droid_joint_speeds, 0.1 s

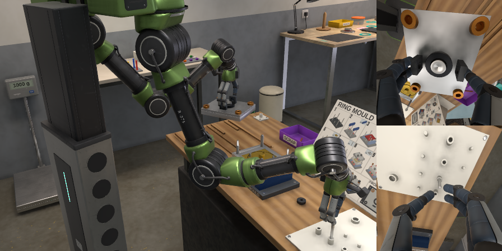R joints 66 14 100 37 -97 119, 336 -632 926, -1 0 -100, -100 -8 1, 18, tips 0 -18 146, 12 16 147, -12 17 147. L joints -25 30 99 -22 -100 -150, 592 12 1050, -10 -2 -99, 96 25 -10, 90, tips 0 50 145, 12 -57 147, -12 -57 147. Torso joints 661. Base. Camera -516 -1028 1611, 59 70 -41, 75 -66 -5

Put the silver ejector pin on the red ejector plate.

[0.00, 0.00, 0.00, 0.00, 0.00, 0.00, 0.86, 0.000, 0.000, 0.000, 0.000, 0.000, 0.000, 0.000, 0.000, 0.000, 0.00, 0.00, 0.00, 0.00, 0.00, 0.00, 0.40, 0.000, 0.000, 0.000, 0.000, 0.000, 0.000, 0.000, 0.000, 0.000, 0.000, 0.000, 0.000, 0.00]
